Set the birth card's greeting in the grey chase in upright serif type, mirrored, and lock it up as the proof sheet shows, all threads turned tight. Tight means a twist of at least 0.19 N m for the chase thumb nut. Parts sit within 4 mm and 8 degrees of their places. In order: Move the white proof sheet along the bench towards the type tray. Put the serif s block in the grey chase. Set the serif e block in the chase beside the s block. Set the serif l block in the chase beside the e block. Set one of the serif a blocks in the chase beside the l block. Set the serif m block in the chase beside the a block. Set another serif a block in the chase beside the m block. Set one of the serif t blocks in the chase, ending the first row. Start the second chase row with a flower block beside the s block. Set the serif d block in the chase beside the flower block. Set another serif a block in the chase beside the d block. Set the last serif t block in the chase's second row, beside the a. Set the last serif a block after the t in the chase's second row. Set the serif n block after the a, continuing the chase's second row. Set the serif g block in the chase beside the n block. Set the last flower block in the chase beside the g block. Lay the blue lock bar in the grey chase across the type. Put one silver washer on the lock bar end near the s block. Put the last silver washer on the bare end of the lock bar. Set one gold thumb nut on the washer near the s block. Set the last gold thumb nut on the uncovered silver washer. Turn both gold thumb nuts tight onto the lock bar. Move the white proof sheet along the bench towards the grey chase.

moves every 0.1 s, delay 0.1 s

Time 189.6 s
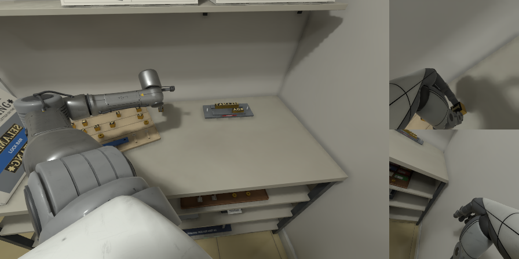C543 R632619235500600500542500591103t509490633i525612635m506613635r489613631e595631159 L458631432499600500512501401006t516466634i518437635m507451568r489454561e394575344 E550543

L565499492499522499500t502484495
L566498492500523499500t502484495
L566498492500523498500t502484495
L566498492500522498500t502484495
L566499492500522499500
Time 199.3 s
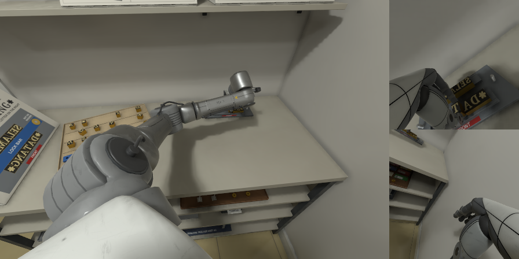C543 R631619235500600500542500591103t509490633i525612635m506613635r489613631e594631158 L548636437500600500510500401010t515469634i517433636m507451568r489453560e473600368 E550543

Lt502482495
L500500498t502483495
Lt502483495
Lt502483495
Lt502483495
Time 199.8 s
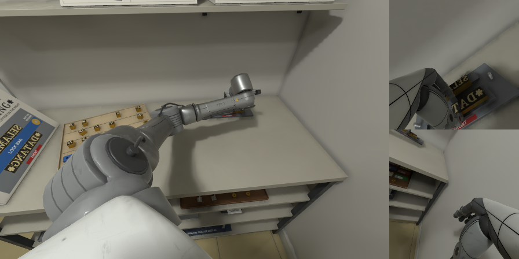C543 R631619235500600500542500591103t509490633i525612635m506613635r489613631e594631158 L548638437500600500510500401010t515468634i517432636m507451568r489453560e474601367 E550543

Lt502483495
Lt501487497i501513496
Lt500496499i500505499
Lt500501500i500499500
hold
Lt500501500
Lt500501500i500500499
Lt499503500i500498500
Lt499505500i500494500m500501503r500501503
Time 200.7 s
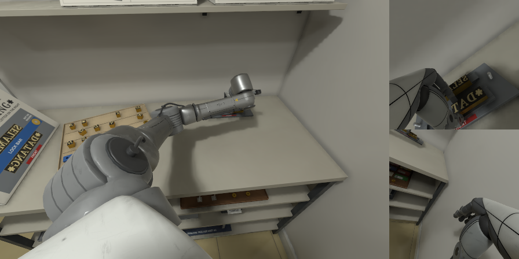C543 R631619235500600500542500591103t509490633i525612635m506613635r489613631e594631158 L548638437500600500510500401013t515470634i517430636m507451568r489453560e474601367 E550543

Li500494500m500502506r500503506
Lt500501500i500497499m500500506r500503507
Lm500500507r500502507
Li499501500m500500506
Lm500501505r500500503
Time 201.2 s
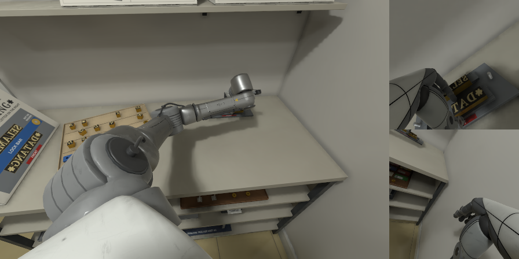C543 R631619235500600500542500591103t509490633i525612635m506613635r489613631e594631158 L548638437500600500510500401019t515474634i517425635m507452575r489456568e474601367 E550543

Lm500500502
L499497500i500501500m499500502r500500501
L499488499
L496479498
L482476496
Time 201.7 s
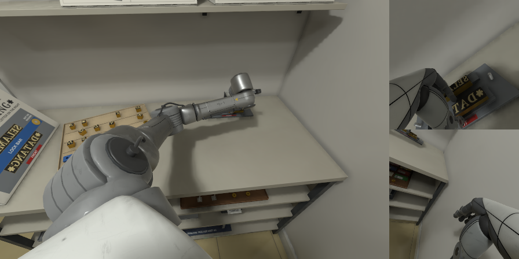C543 R631619235500600500542500591103t509490633i525612635m506613635r489613631e594631158 L548636437500600500510500401018t515474634i516425636m507453580r489457571e473600368 E550543

L465480494500499500500e468494504
L450489492500498500500e453498500
L440496490e444499496
L436499489499498500500
L434499489
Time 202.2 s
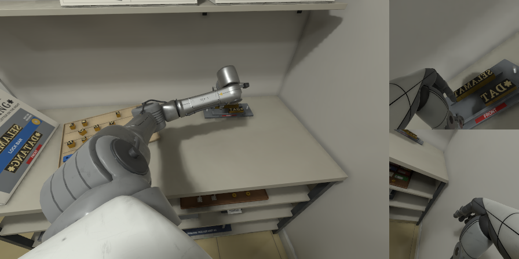C543 R631619235500600500542500591103t509490633i525612635m506613635r489613631e594631158 L529628433500600501512501401018t515474634i516425636m506453580r489457571e454598368 E550543

L435500488499498501500
L435500488
L435500489499498500500
L435500489499498500500e445484476
L435500488499498501500
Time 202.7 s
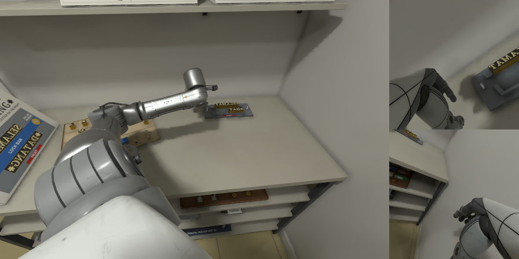C543 R632619235500600500542500591103t509490633i525612635m506613635r489613631e594631158 L496628428501600501515501401018t515474634i516425636m506453580r489457571e422595359 E550543

L436499488500498501500
L436499488
L436499489500498501500
L437499489
L437499489499498501500
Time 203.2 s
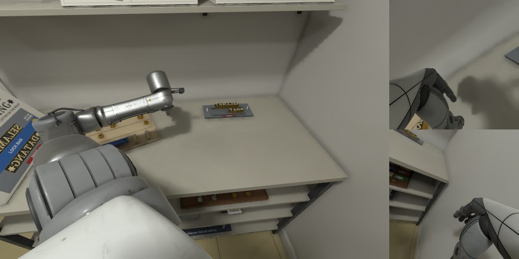C543 R632619235500600500542500591103t509490633i525612635m506613635r489613631e594632159 L462629423501600501518501402018t515474634i516425636m506453580r489457571e396589341 E550543

L436500488
L436499488500498501500
L437499488e476496461
L437499488500498501500e479494463
L437500489500497500500e483496465
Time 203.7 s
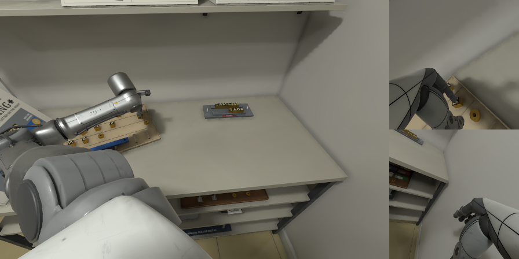C543 R632619235500600500542500591103t509490633i525612635m506613635r489613631e595631159 L428628417500600500520500402018t515474634i516425636m506453580r489457571e381588320 E550543

L439500489e486495468
L446502490
L455504491501499501500
L471510494
L486515496500499501500
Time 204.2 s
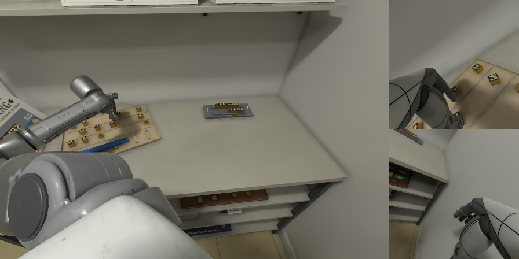C543 R632619235500600500542500591103t509490633i525612635m506613635r489613631e595631159 L398630412501600500523500403018t515474634i516425636m506453580r489457571e374586304 E550543

L496511498
hold
L500499499
hold
L500499499
L500504499
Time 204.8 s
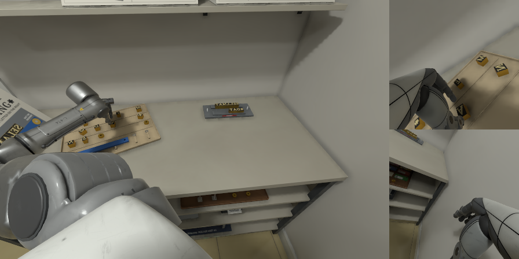C543 R632619235500600500542500591103t509490633i525612635m506613635r489613631e595631159 L394634412500600500524500403018t515474634i516425636m506453580r489457571e374588302 E550543

L500508499
L500510499
L500510499
L500507499
L500503499
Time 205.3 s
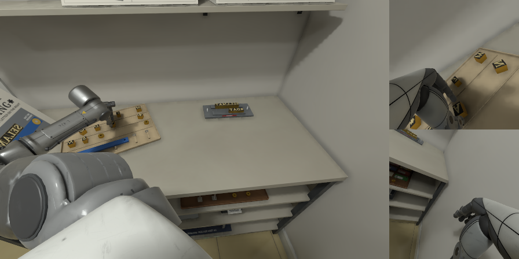C543 R632619235500600500542500591103t509490633i525612635m506613635r489613631e595631159 L394639412500600500524500403018t515474634i516425636m506453580r489457571e375590302 E550543

hold
hold
hold
Lt501497500i500504500
Lt501495500i500506500
Li500506500
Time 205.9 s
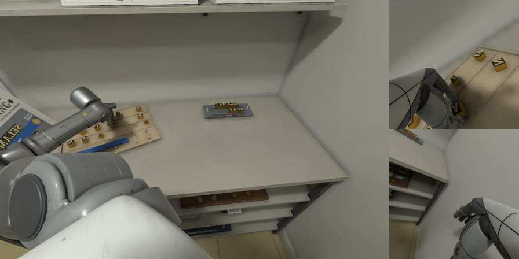C543 R632619235500600500542500591103t509490633i525612635m506613635r489613631e595631159 L395640412500600500524500403016t515472634i516426636m506453580r489457571e375591302 E550543

Lt500496500i500506500
Lt500501500i501506500
Lt500497499i500505498
Lt501490497i502511496m500500497r500500498
Lt502482495i502515495r500500497
